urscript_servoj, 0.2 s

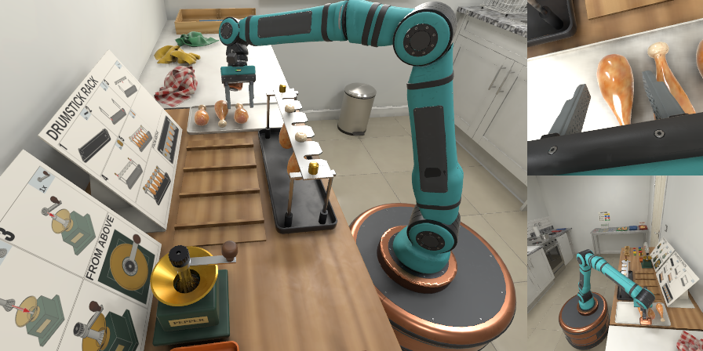R joints 50 17 86 24 97 50, 570 -473 921, 10 50 -86, 98 -20 0, 64. Camera 798 410 1394, -25 -71 -65, -95 33 1
servoj([0.8777, 0.2897, 1.5091, 0.4146, 1.6856, 0.8653])
rq_move(107)

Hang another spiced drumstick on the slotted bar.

servoj([0.8664, 0.2868, 1.5662, 0.4143, 1.6339, 0.8554])
rq_move(116)
